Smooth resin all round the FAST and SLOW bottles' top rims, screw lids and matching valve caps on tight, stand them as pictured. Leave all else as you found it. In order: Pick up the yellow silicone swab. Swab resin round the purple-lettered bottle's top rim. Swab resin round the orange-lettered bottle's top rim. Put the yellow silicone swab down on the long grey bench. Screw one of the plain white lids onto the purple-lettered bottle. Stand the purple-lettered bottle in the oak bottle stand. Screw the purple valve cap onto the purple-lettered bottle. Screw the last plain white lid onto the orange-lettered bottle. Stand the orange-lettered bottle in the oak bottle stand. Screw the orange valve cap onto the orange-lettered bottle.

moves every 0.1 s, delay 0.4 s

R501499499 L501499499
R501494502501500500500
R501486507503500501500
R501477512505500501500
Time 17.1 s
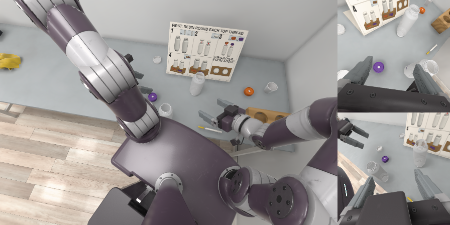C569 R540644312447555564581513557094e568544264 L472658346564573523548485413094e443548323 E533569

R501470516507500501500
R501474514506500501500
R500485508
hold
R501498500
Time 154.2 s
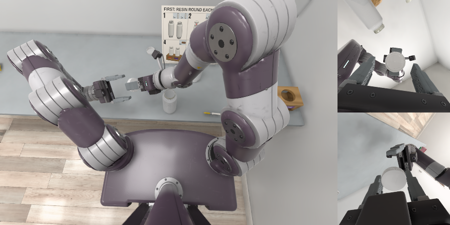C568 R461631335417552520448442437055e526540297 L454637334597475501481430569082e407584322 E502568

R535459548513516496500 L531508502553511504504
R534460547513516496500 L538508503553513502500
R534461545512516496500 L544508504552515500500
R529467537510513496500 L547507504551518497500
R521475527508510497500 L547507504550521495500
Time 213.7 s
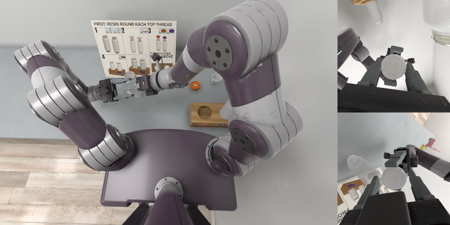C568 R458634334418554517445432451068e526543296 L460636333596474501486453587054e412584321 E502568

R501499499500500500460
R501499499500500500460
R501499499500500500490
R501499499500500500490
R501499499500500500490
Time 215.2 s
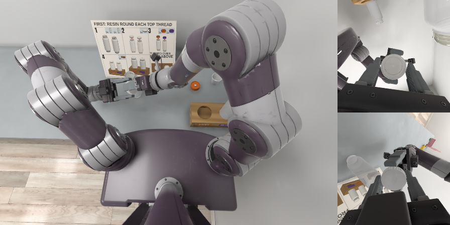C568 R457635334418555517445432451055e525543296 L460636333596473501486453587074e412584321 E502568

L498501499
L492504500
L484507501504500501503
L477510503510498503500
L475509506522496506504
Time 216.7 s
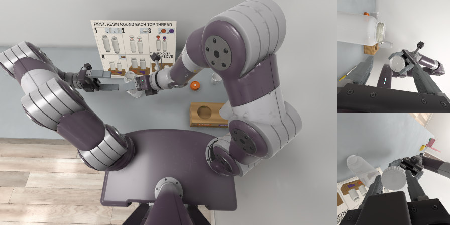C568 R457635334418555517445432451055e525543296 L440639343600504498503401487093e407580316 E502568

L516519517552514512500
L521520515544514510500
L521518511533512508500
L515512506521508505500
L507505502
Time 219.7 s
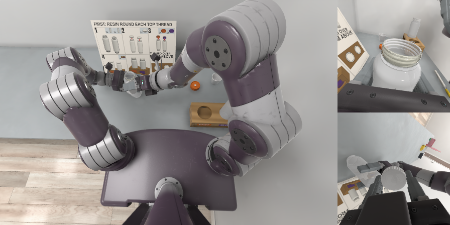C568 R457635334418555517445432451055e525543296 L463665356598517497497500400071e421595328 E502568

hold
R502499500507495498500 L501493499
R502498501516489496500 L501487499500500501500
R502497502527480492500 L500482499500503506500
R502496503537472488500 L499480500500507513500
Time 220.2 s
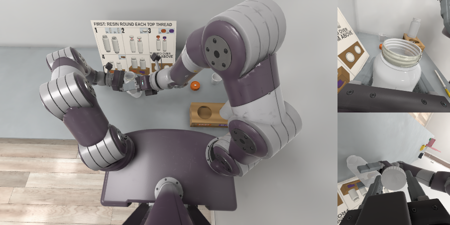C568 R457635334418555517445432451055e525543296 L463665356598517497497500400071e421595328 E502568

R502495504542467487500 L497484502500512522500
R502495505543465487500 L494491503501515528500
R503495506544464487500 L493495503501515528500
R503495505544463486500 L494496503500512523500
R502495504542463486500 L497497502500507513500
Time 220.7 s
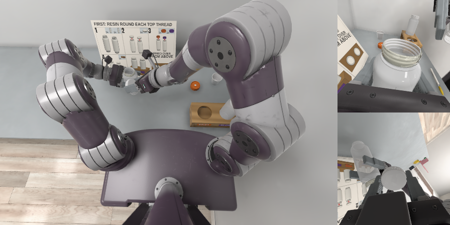C568 R458634335420559515461470413055e527543295 L462658357595530491491499400071e423586326 E502568

R501495505541462487500e500498498 L499498500500503505500
R501495505541460487500e500499500
R502495505540459487500e500499500
R502495505540459488500e501499500
R503495505539459488500
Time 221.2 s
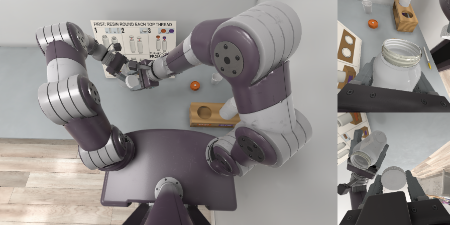C568 R458631338426566514526547416055e528542292 L459656358574562473472492404071e432573326 E502568

R503495504538458488500
R502495505537457488500
R502495505536456488500
R502495505536456488500
R502495505535455489500
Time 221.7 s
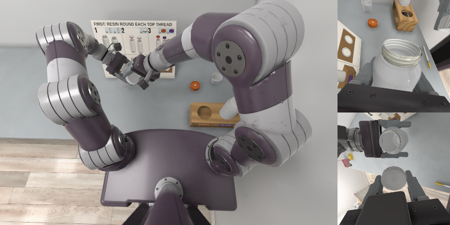C568 R459630341431572513572570494055e528541292 L459656358573562473472492404071e432573326 E502568

R502495505534454489500
R503495505533453489500
R502495504533453489500
R502494505532453490500
R502494505531452490500
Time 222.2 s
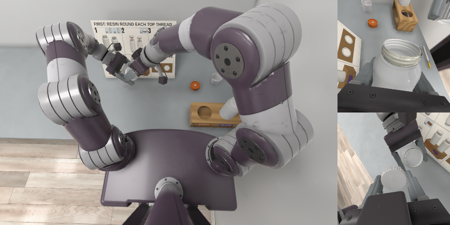C568 R460627345439579510542521588055e528542292 L459656358574562473472492404071e432573326 E502568

R503495505530451490500
R502495504528451491500
R502495503524457492500
R502496503519466494500
R502498501512480496500
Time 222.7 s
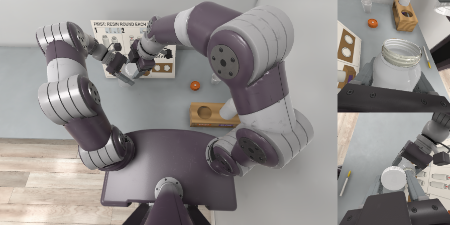C568 R460625348447584509457464583055e527544293 L459656358574562473472492404071e432573326 E502568

R501499500505491499500
R501499499502497500500
hold
R501499499500500500500
hold
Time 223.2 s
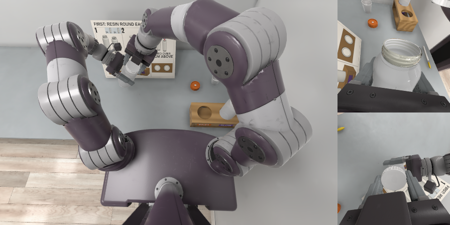C568 R461623350452587508418452530055e526545294 L459656358574562473472492404071e432573326 E502568

hold
hold
hold
hold
hold
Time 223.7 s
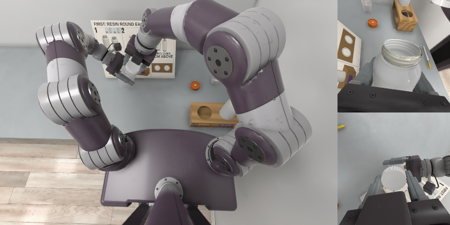C568 R461623350452587507417452527055e526545294 L459656358574562473472492404071e432573326 E502568

hold
hold
hold
hold
hold
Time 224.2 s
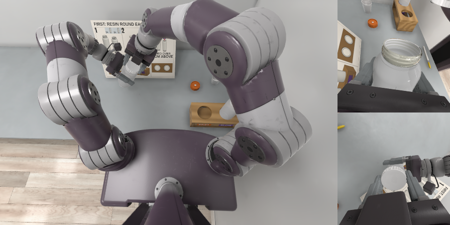C568 R461623350452587507417452527055e526545294 L459656358574562473472492404071e432573326 E502568

hold
R501499499501499500500
R501502503502496499500
R500506509504491499500
R499511518507485498500
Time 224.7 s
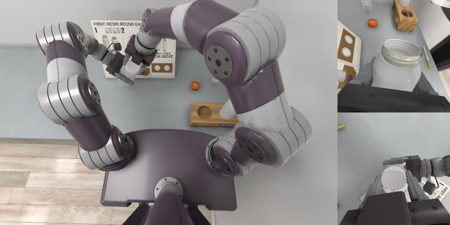C568 R461623350452587507417452527055e526545294 L459656358574562473472492404071e432573326 E502568

R498515523510482498500
R496517521509484498500
R495516513506489499500
R496511505
R498505501
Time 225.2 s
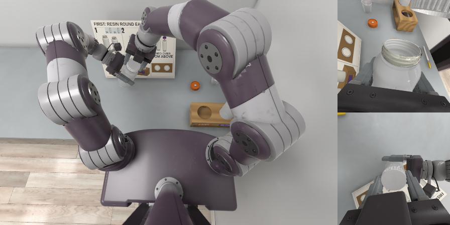C568 R460627355453588506413452510055e524548298 L459656359573562473472492404071e432573326 E502568

R500501499
hold
hold
hold
R500499499
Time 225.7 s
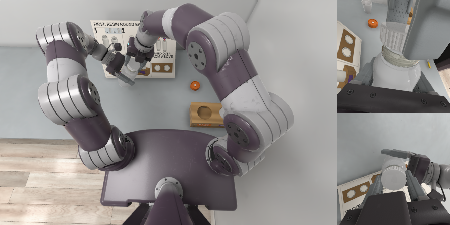C568 R458633361453588506412453495055e521554305 L459656358574562473472492404071e433573326 E502568

R500500499
R499501499
R499503499
R498504499
R498504499
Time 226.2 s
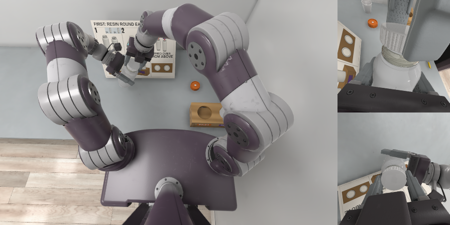C568 R458634361453588506412453495055e521554305 L459656358574562473472492404071e432573326 E502568

R498504500
R499504499
R499504499
R498504499
R501499499 L501499499
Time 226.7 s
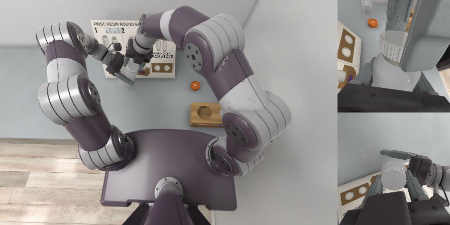C568 R456636361453588506412453495055e520555306 L459656358574562473472492404071e433573326 E502568

R502498499
hold
hold
hold
hold
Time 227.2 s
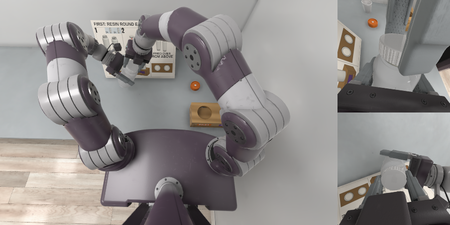C568 R456637361454588506411454495055e519556306 L459656358574562473472492404071e432573326 E502568

hold
R501499499491518502500 L501499500502497500500
R501499499481537503500 L501499501503494500500
R501499498476546503500 L502498501504493499500
R501500498476547503500 L502499501504493499500
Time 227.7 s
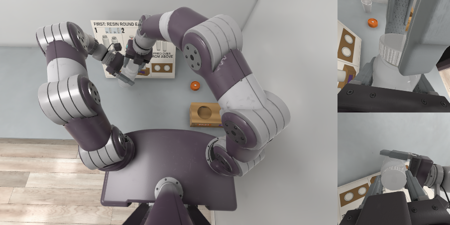C568 R456637361453588506412453495055e519556306 L459656358573562473472492404071e432573326 E502568

R501500499477546503500 L501499501504493500500
R501500499476546503500 L501499501503493500500
R501500499476547503500 L501499501503493500500
R501500499477547503500 L501499501504493500500
R501499499477547503500 L501498501504492500500
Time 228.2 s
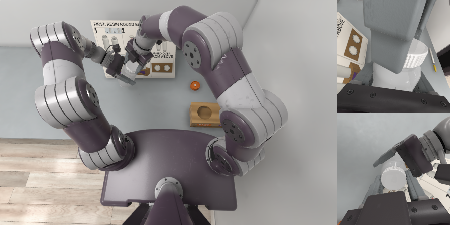C568 R456637361453588506435461566055e519555306 L459656360576563485482498402071e432571323 E502568

R501499499477546503500 L501498501504492500500
R501500499477547503500 L501499501504493500500
R501500500476547503500 L500499501504493500500
R501500500476547503500 L500499501503493500500
R501499500477547502500 L501498501504493500500
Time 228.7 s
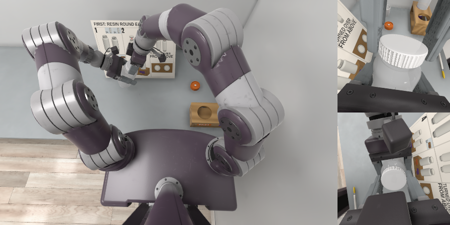C568 R456637360453588506511500599055e518554307 L459656361578562499495504400071e431568319 E502568

R501499499477547502500 L501498501504493500500
R501500499477546503500 L500498500504493500500
R501500500477546503500 L500498501504493501500
R502500500476547503500 L500498501504493500500
R501500500476547503500 L500498501505493500500
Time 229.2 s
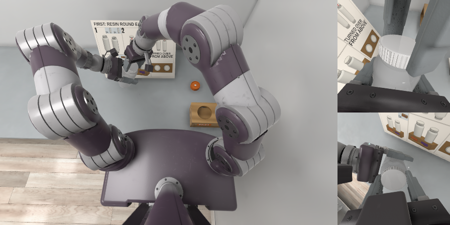C568 R456637360453588506578538549055e518553307 L459656362578561513508511401071e431567316 E502568

R501500500476547502500 L500498501505493500500
R501499500476546502500 L499497501505493500500
R502500500476546503500 L499498501505494500500
R502500501476547503500 L500498501505494500500
R502500500476547503500 L500498501505493500500
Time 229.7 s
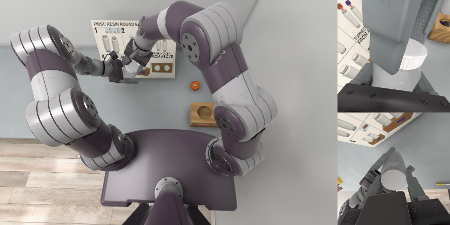C568 R455637360453588506579545458055e518552308 L459656364576559527521517404071e432565312 E502568

R502499500476546503500 L499497500505493500500
R502500500477546503500 L499497500505494500500
R502500501480540502500 L500497500504495499500
R502500501483533502500 L499498500504495499500
R502500501486528502500 L499498500504496500500
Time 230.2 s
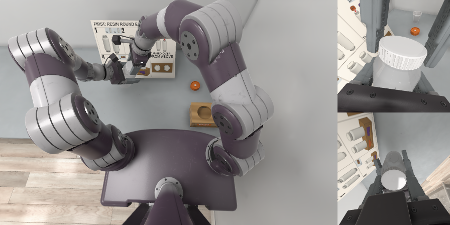C568 R455637360453588506513514402055e517551308 L459656365571557541534523409071e433564308 E502568

R502499500488525501500 L500498499504497500500
R502499500489523501500 L500497499503496500500e503503491
R502499501490521501500 L499497499503496500500
R502499501492517501500 L500498500503496500500
R502499501495512500500e500499501 L500497500e503503493
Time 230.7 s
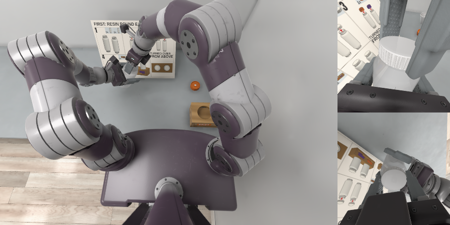C568 R455637361453588506454481414055e517551309 L458656366568555549541527413071e434564306 E502568

R501499500496509501500 L500498500503496500500
R501499499501499500500e500501501 L501499499500499500500e499499502
hold
L501499499500500500500
hold
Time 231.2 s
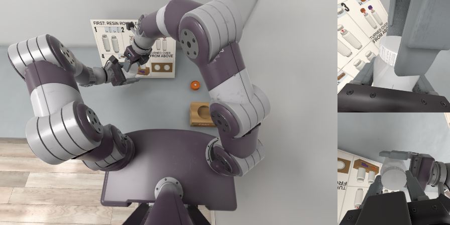C568 R455637361453588506435471429055e517551309 L458654366568554550542527414071e435564304 E502568

hold
L501499499499501500500
hold
hold
hold
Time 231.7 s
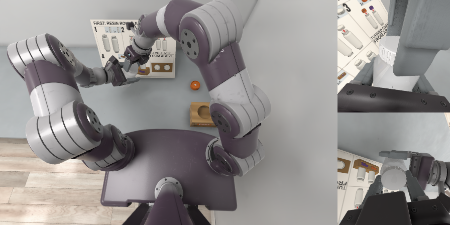C568 R455637361453588506435471430055e517551309 L458654366567553552543528415070e435564304 E502568

hold
R501499498500499500524
L501499498500500500500
R501499499500500500500
R502498499
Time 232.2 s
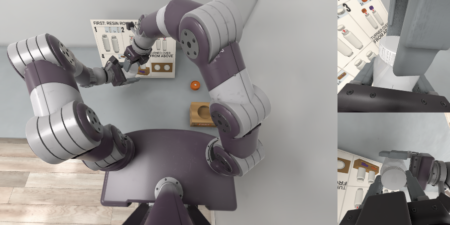C568 R455637361453588506435471430055e517551309 L458654366567553552543528414070e435564304 E502568

R505492499
R509486499
R518481498501497499500
R528482498503494498500 L501498500499499498500
R540497501505488495500 L501494502493493492500
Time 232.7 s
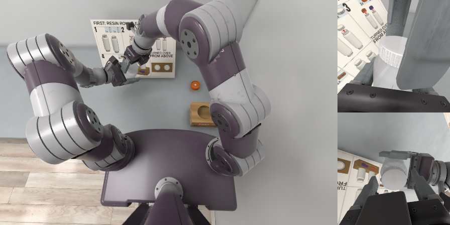C568 R456636361453588505435470430079e517551309 L458654366567553552543528414070e435564304 E502568

R549516503507482491500 L501489505487487484500
R555529505508477489500 L502483509479480474500
R558534505508474488497 L501479511472475467500
R559536505508474488500 L501476512469474462500
R560537505507474488500 L501475512468475460500
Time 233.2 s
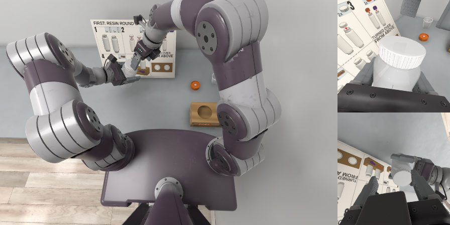C568 R469632361457590505444478421079e524546306 L458653367568552552551519416070e434564305 E502568

R560537505506473488500 L501476512467477459500
R560537505505472488500 L501476512466479458500
R559537505504473489500 L500476513466481458500
R559537505503473489500 L500476512466483457500
R558536505502473489500 L500475512466485456500
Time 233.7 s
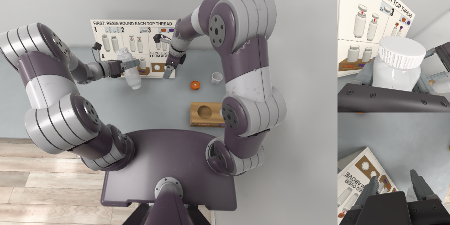C568 R496648365472596503478497402076e531549312 L458643373571539559569449450070e432561307 E502568

R554533505501474489500 L501475512466487457500
R542525504501480491500 L501477511468489459500
R528517502501487494500 L500479510471491461500
R514509500500493497500 L499485506479494472500
L499491503487497483500
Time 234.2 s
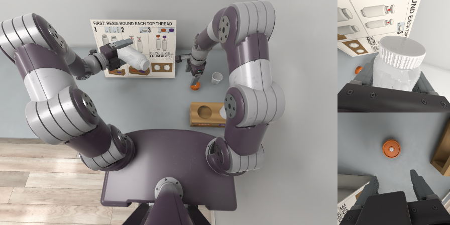C568 R529669369492600500532502405076e539558322 L458630380574519565505403524070e430559311 E502568

L500495500
L501498499499500498500
L501499499
L501499499500500500500
L500499499
